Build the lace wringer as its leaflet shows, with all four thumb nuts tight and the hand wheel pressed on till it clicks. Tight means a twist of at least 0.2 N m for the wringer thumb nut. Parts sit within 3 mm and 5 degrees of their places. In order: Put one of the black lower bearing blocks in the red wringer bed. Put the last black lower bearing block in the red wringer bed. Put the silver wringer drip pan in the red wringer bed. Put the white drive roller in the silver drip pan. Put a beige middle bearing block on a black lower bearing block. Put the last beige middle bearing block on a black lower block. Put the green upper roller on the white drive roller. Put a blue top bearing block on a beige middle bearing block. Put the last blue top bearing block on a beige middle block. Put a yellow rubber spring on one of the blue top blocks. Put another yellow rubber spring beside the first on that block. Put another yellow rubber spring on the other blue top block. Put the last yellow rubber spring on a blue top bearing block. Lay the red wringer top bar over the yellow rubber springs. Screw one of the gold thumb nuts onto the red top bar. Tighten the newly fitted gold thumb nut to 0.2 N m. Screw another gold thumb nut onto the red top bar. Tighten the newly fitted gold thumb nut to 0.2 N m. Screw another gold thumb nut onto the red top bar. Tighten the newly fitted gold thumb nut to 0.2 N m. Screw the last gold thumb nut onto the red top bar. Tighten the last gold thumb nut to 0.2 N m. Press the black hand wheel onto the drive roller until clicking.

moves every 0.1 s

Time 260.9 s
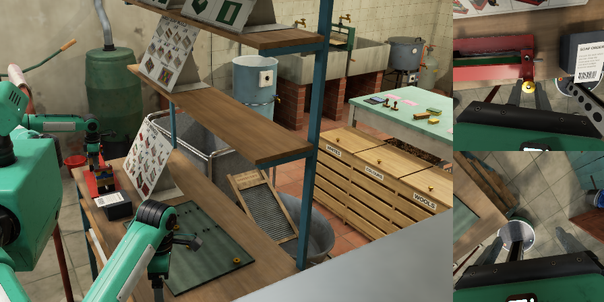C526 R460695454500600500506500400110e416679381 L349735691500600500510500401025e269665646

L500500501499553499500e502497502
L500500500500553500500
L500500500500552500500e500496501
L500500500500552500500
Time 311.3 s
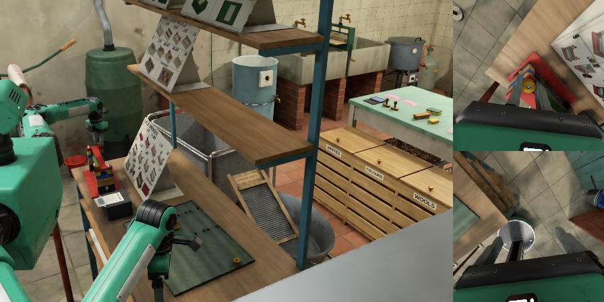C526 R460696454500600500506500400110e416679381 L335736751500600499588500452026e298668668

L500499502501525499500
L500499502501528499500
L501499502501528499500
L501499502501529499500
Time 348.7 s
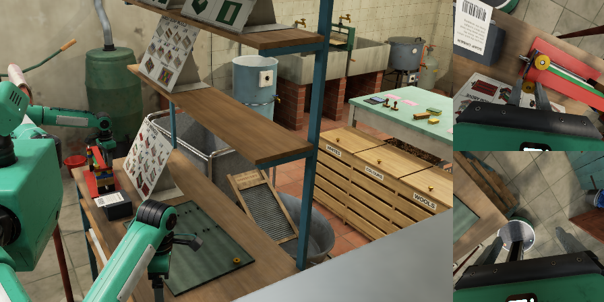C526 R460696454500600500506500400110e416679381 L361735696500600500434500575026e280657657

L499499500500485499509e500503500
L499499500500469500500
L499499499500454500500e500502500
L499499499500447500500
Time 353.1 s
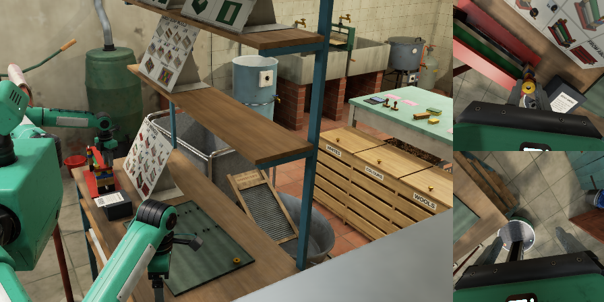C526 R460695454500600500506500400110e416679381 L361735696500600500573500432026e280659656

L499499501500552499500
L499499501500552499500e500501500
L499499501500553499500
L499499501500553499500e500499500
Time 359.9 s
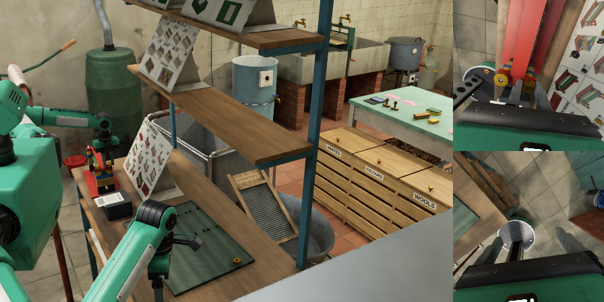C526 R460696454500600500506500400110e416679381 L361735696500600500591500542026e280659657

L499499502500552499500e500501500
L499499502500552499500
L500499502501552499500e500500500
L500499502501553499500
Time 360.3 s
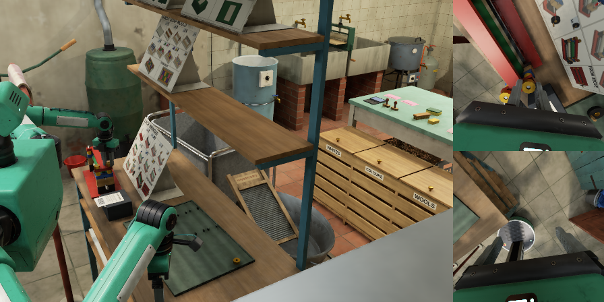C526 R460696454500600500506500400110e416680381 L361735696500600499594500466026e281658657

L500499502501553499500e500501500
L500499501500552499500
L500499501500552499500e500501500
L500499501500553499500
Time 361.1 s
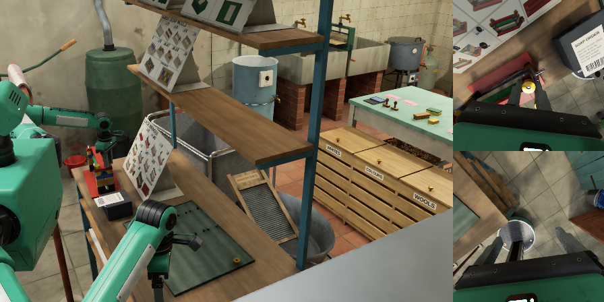C526 R459696454500600500506500400110e416680381 L361735697500600500464500407026e281657657

L500499501500553499500e500501500
L500499501500552499500
L500499500500552499500e501500501
L500499500500552500500
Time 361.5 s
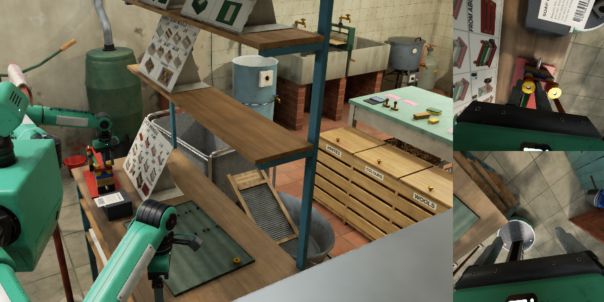C526 R460695454500600500506500400110e416679381 L361736697500600500408500460026e281657657

L500499500500552499500e500501500
L500499500500552499500
L499499500500552499500e500501500
L499499500500552499500
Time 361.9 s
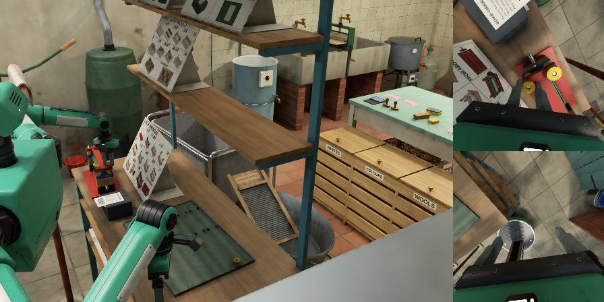C526 R460695454500600500506500400110e416679381 L361736697500600500407500538026e281657657

L499499500500548499500e500500500
L499499500500529499500
L499499500500510499500
hold
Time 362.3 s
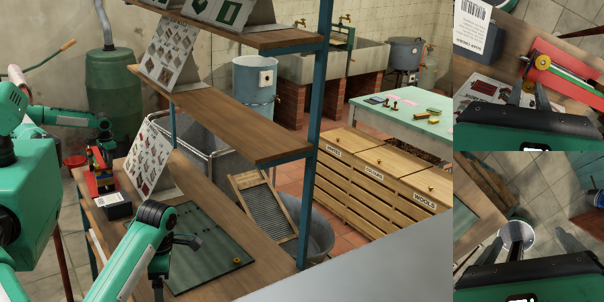C526 R460696454500600500506500400110e416679381 L361736697500600500434500575026e281657657

hold
L499499500500493499515
L499499500500485500509
L499499500500469500500e500501500
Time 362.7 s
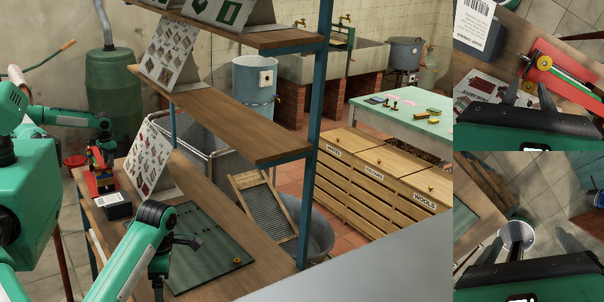C526 R460696454500600500506500400110e416679381 L361736697500600500429500571040e281656657

L499499500500455500500
L499498499500449500500e498502499
L499498499500447500500
L499499499500447500500e501502501
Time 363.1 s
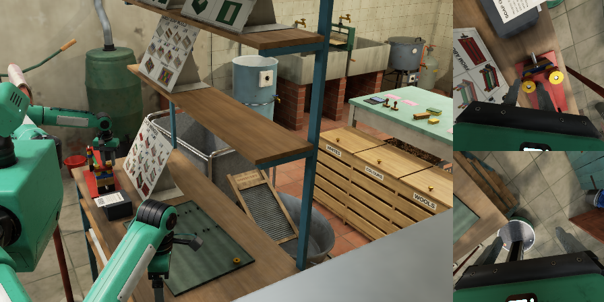C526 R460695454500600500506500400110e417680381 L361735697500600500401500510035e281657657

L500499499500448500500
L499499499500448500500e500500500
L499499499500447500500
L499499499500448500500e500502500
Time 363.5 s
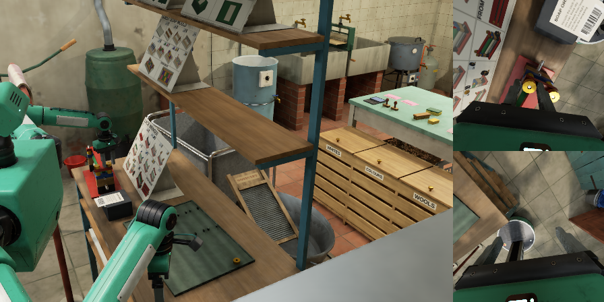C526 R460696454500600500506500400110e417680381 L361736697501600500431500427035e281657657

L499499499500448501500
L499499499500447501500e501501501
L499499499500447500500
L499499499500447500500e499503500
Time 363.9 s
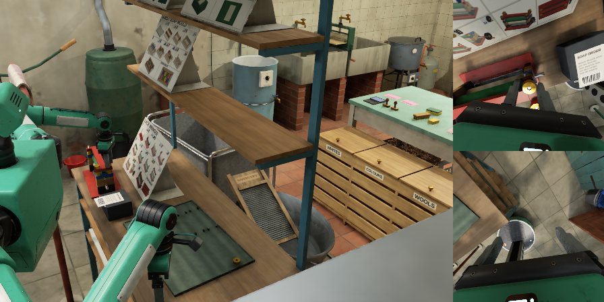C526 R460696454500600500506500400110e417680381 L361736697500600500505500400035e281657657

L499498499500448500500
L499499500500448500500e500501500
L499500499500447500500
L500498499500447501500e499502500
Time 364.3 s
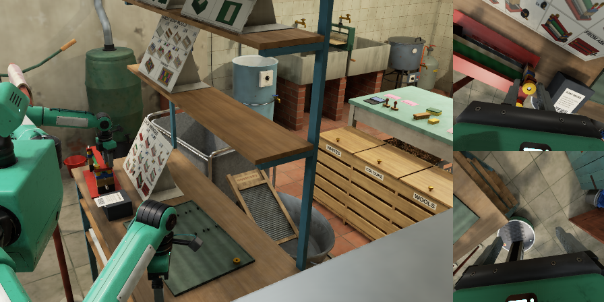C526 R459696454500600500506500400110e417680381 L361736697501600500576500435035e280658657

L499498499500448501500
L499500499500448500500e501501501
L498500499500448500500
L499498500500448500500e500502500
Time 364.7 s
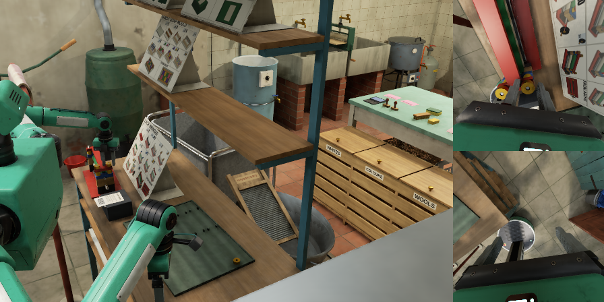C526 R460695454500600500506500400110e416679381 L361736697500600500600500510035e280658657

L499498499500447500500
L499499499500447500500e500503500
L499499499500450500500
L499499499501463500500e500502500
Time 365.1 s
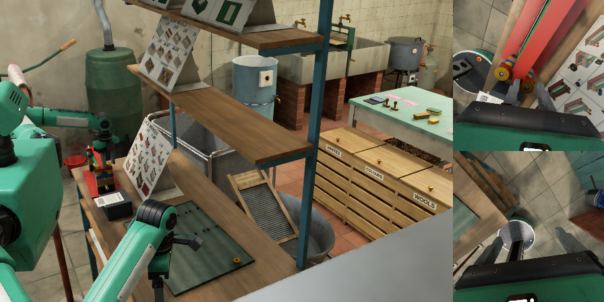C526 R460695454500600500506500400110e416679381 L361735697501600500563500578035e280659657

L499499499501478500465
L499499499500494500500
L499499499500510500500
L500499501500528500500
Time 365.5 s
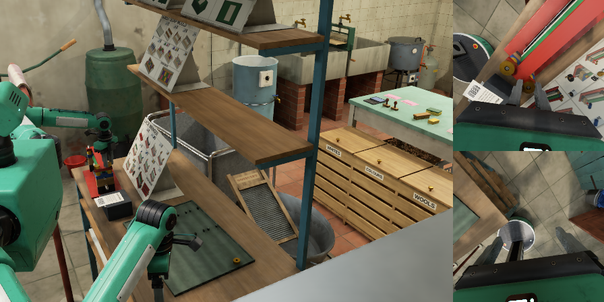C526 R460696454500600500506500400110e416680381 L361735697500600500552500585024e280659656

L500499501500542500500e501500501
L500499501500547499500
L500499501500549499500e501500501
L500499501500549499500
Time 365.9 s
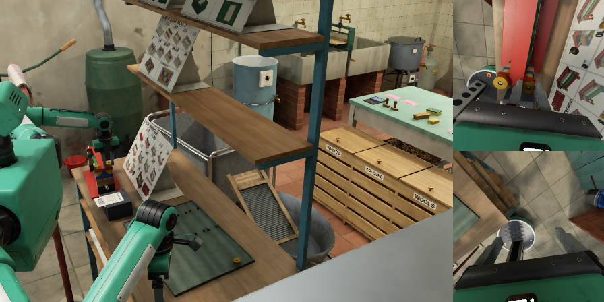C526 R460695454500600500506500400110e416679381 L361736697500600500594500534024e280659657

L500499501500549499500e500500500
L500499501500549499500
L500499501500548499500e500501500
L500499501500549499500
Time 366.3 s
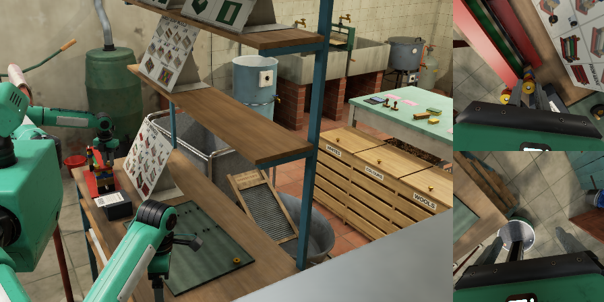C526 R460696454500600500506500400110e417680381 L361736697500600500593500462024e281658657

L500499501500549499500e501500501
L500499501500549499500
L499499501500545499500e500501500
L499499501500528499500
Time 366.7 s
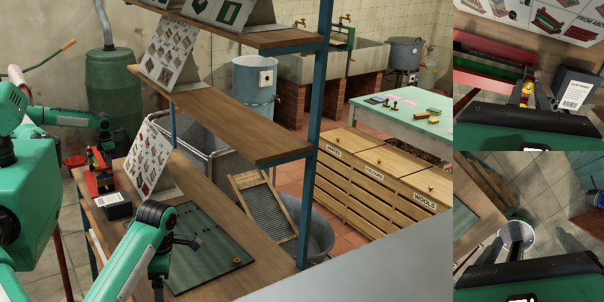C526 R460696454500600500506500400110e416680381 L361736697500600500545500411024e281658657

L499499501500510499500
hold
L499499501500501499500
L499499501500503499500
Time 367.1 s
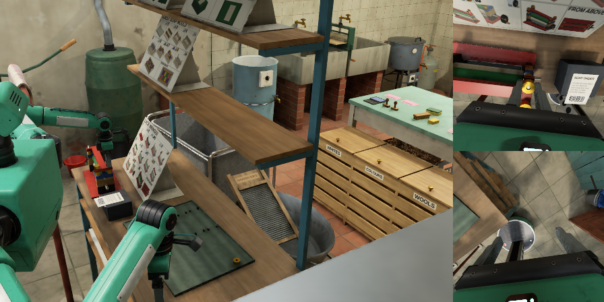C526 R460696454500600500506500400110e416680381 L361736697500600500537500407024e281658657

L499499501500513499500
L499499501500523499500
L499499501500528499500e500502500
L499499501500529499500
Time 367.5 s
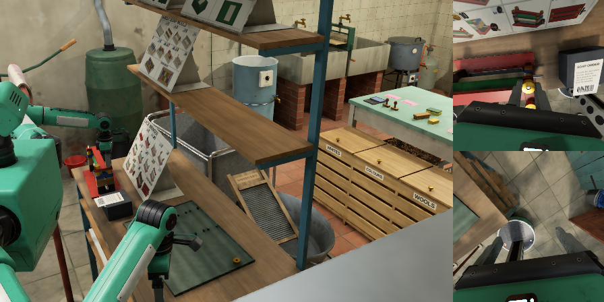C526 R460696454500600500506500400110e416680381 L361736696500600500509500400024e281658657

L499499501499529499500
L499499501499529499500
L499499501500529499500e500501500
L499499501500529499500
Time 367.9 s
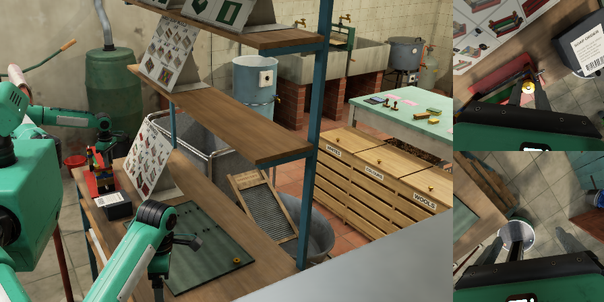C526 R460696454500600500506500400110e416680381 L361736696500600500467500406024e281657657

L499499501500529499500
L499499501500529500500e501501501
L499499502500529500500
L499499502500528500500
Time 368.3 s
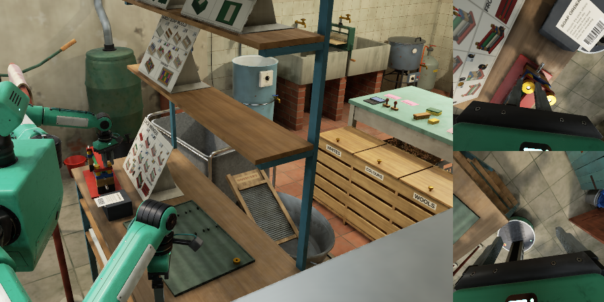C526 R460696454500600500506500400110e416679381 L361736696500600500431500428024e281657657

L499499500500500500500
R499499500
hold
hold
hold
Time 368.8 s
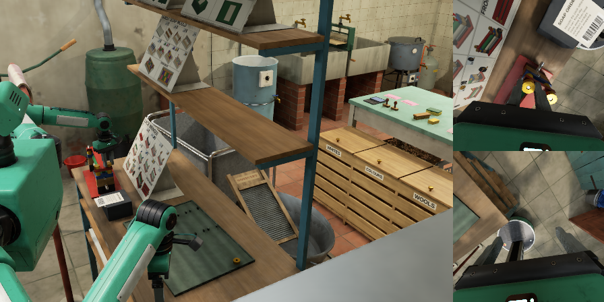C526 R460696454500600500506500400110e416680381 L361736696500600500431500428024e281656657

L499499500500500500500
L499499500500504500500e501504501
L499499500500508500500
L499499500500508500500
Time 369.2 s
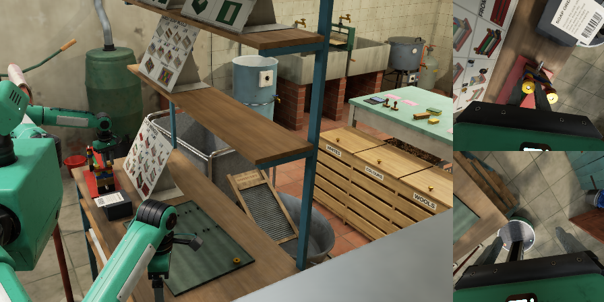C526 R460695454500600500506500400110e416679381 L361736696500600500427500432024e281657657

hold
hold
L500499499500502500515
L500499499500502500512
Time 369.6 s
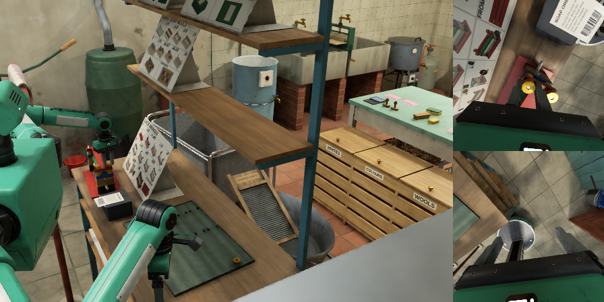C526 R460695454500600500506500400110e416679381 L361736696500600500426500433036e281657657

hold
hold
L499497499
L499486498500499500500
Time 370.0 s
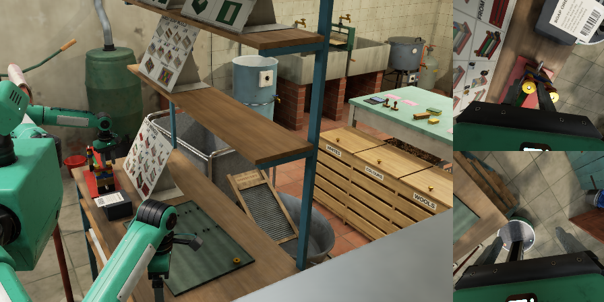C526 R460695454500600500506500400110e416679381 L361735696500600499425500434036e281657657

L503476495500497500500
L517477484500490500500
L531486472500482500504e514501511
L538496466501478500500e519505515
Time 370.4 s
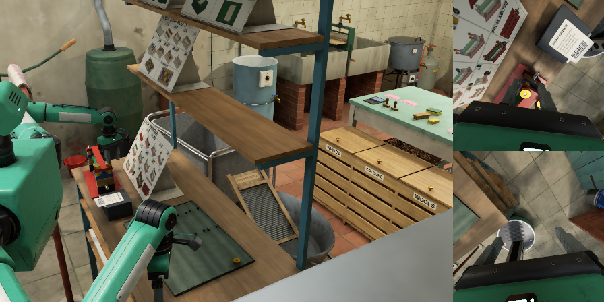C526 R460696454500600500506500400110e416679381 L371727688500600500440500420040e283656659

L540502464500477500500
L540505463500476500500
L539507463500476500500
L539507463500476500500e537507520
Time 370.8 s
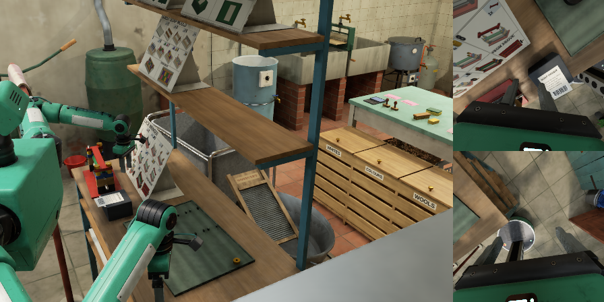C526 R460695454500600500506500400110e416679381 L390730672500600500472500404040e296657667

Re501501501 L539507464500477500500
L540507464500476500500e546509519
L540507464500476499500
L539508463500477499500
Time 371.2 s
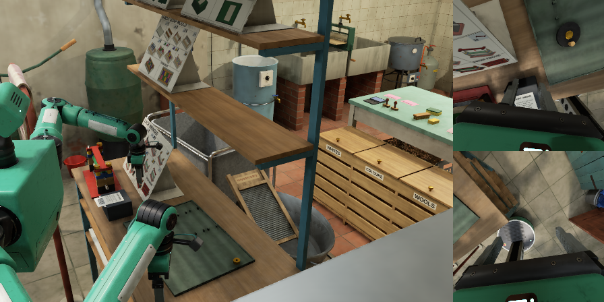C526 R460696454500600500506500400110e417680381 L408733657500600501508500400040e316661676

L539507463500476500500
L539508464500476500500
L539508464500476499500
L539507464500476499500e557508501
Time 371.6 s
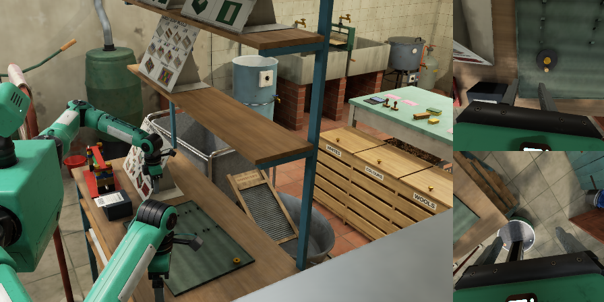C526 R460696454500600500506500400110e417680381 L426737641500600501544500410040e341665679

L539507465500476500500e559506498
L539508464500477500500
L540508464500477499500
L539507464500476499500
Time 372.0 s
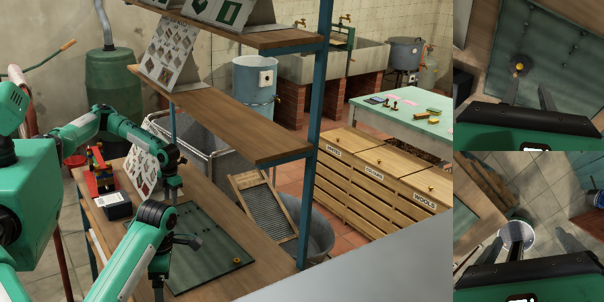C526 R460696454500600500506500400110e416679381 L445741625500600500573500432040e366668677

L539507464500476499500
L539508464500476500500e555508478
L540508464500476500500e552507476
L540507465500477499500e550509472
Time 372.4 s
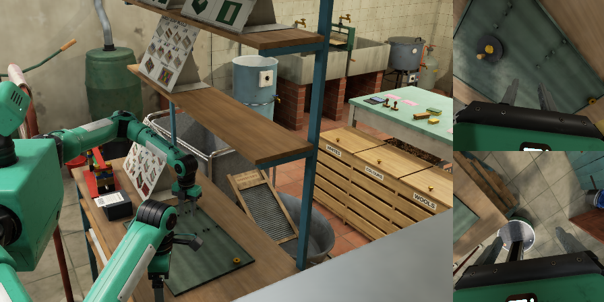C526 R460696454500600500506500400110e416679381 L463745609499600500593501463040e390672668

L539507465500477499500
L539507464500477499500
L539507464501476499500
L539508465501476499500
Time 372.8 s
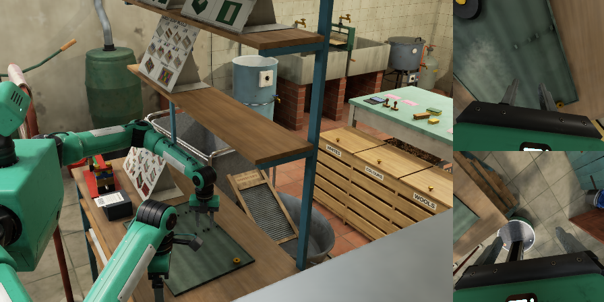C526 R460696454500600500506500400110e416679381 L481749593499600501600501498040e409677654

L540508465500477499500e538507460
L540508465500477499500
L540507465500476499500
L538507466500477499500
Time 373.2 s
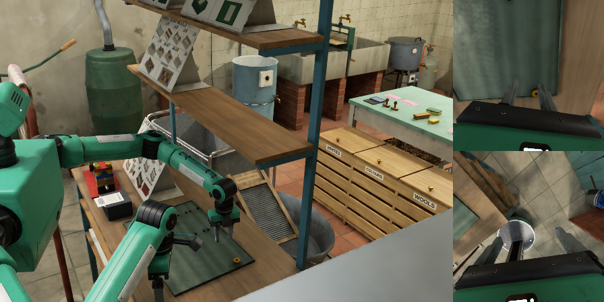C526 R460696454500600500506500400110e416680381 L500753578499600500594501534040e425680635

L535506469500479499500
L527505477500484499500
L518503485500489499500
L508501493500494499500
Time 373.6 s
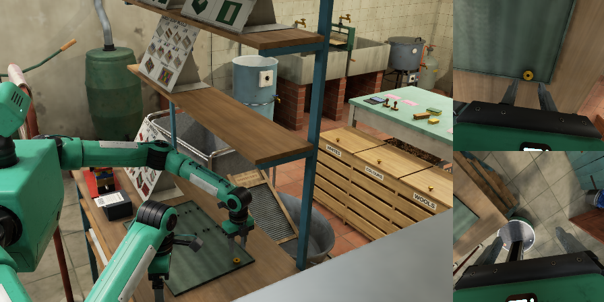C526 R460696454500600500506500400110e416679381 L511755568499600500584501554040e434683619

hold
L499499502
hold
hold
hold
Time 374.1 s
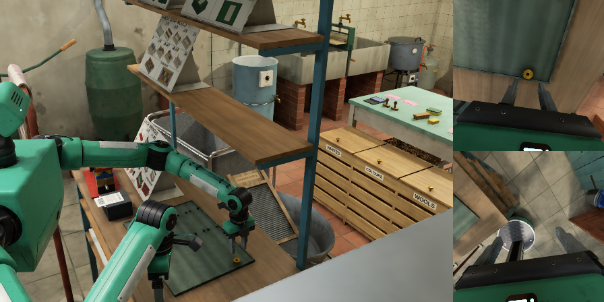C526 R460696454500600500506500400110e416680381 L511755568500600500584500554040e434684618

L499499502
L499499503
hold
hold
hold
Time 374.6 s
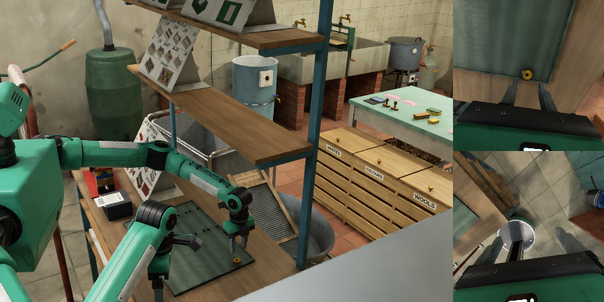C526 R460696454500600500506500400110e416680381 L511755569500600500584500554040e434684618

L496511501
L494522501e499509496
L496527501
L498525500
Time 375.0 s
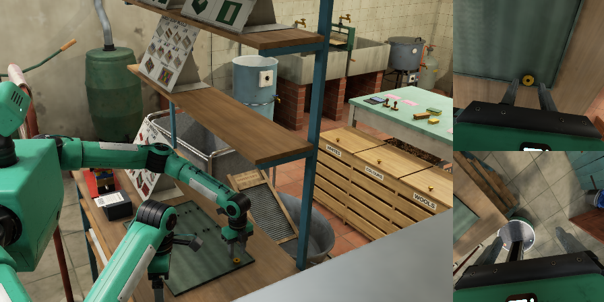C526 R460695454500600500506500400110e416679381 L510763569500600500584500554040e433687617

L498520500
L499512500500501499500
L499506500
hold
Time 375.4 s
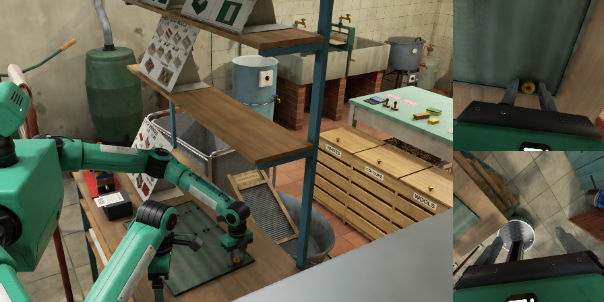C526 R460696454500600500506500400110e416679381 L510770569500600500584500554040e433690616

hold
L499499501500500500460
hold
hold
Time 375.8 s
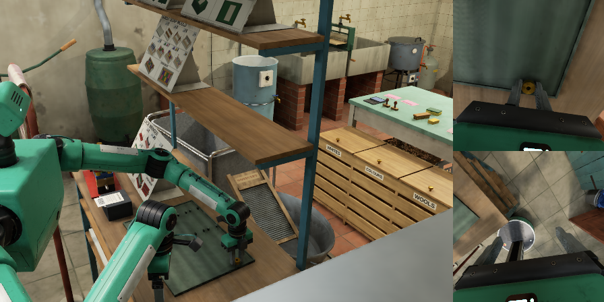C526 R460696454500600500506500400110e416679381 L510770569500600500584500554026e433691616

hold
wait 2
L498489500
L498478501
L497464503500499500500e502482508
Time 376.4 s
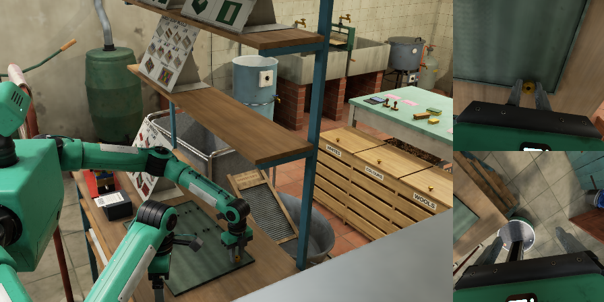C526 R460696454500600500506500400110e416679381 L510766569501600500584499554026e433688617

L493456506e499478514
L481461517500495500500e491481528
L470474527500492501500
L472486527499493501500
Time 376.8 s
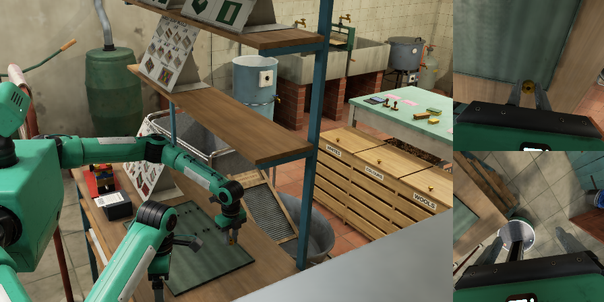C526 R460696454500600500506500400110e416680381 L502750575501600501580499559026e428680630

L480493520499495501500
L484497514500496501500
L484497512500496500500
L484496512500497500500e483529512
